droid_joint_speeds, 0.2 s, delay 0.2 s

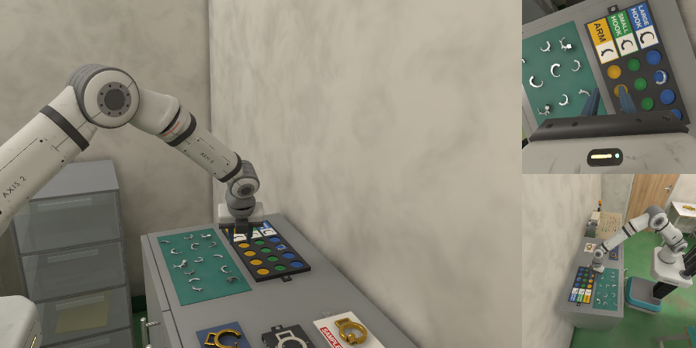R joints -30 47 85 32 38 100, 607 398 54, 5 41 -91, 100 -9 1, 35. Torso joints 565. Base. Camera 449 -590 599, 20 92 -34, 98 -20 2

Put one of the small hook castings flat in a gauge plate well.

[-0.17, -0.21, 0.58, 0.36, -0.36, -0.26, 0.69, 0.000, 0.000, 0.000, 0.00]
